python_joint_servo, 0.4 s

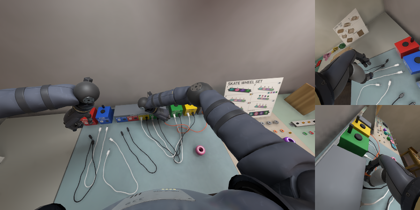R joints 79 -1 -122 62 -97 96 -11, 527 -103 45, 4 -9 -99, -20 -98 8, 5, tips 13 36 124, 23 56 126, 6 56 125, -10 42 56, -22 42 51. L joints 99 51 -108 122 -100 114 -10, 420 300 244, 5 1 -100, 17 -99 0, 24, tips 15 -27 124, 23 -66 125, 6 -67 125, -10 -40 66, -21 -39 60. Torso joints 774. Base. Head -7 50. Camera 127 -9 681, 64 -8 -77, -12 -99 0
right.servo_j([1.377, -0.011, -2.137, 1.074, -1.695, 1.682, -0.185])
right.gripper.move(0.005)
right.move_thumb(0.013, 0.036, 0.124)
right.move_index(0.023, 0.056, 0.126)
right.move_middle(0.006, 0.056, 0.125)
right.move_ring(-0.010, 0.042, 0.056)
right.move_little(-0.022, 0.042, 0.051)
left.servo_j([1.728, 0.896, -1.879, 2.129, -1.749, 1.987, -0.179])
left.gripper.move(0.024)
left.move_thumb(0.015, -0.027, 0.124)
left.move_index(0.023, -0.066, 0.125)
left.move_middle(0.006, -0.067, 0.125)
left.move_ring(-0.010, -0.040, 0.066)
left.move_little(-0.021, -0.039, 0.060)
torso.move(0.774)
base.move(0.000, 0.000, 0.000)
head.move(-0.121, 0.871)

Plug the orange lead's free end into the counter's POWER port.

right.servo_j([1.373, -0.017, -2.138, 1.048, -1.695, 1.680, -0.205])
right.gripper.move(0.000)
right.move_thumb(0.016, 0.053, 0.118)
right.move_index(0.021, 0.046, 0.122)
right.move_middle(0.005, 0.049, 0.121)
right.move_ring(-0.011, 0.041, 0.057)
right.move_little(-0.021, 0.042, 0.051)
left.servo_j([1.728, 0.895, -1.879, 2.127, -1.750, 1.987, -0.180])
left.gripper.move(0.025)
left.move_index(0.024, -0.067, 0.125)
left.move_little(-0.021, -0.038, 0.060)
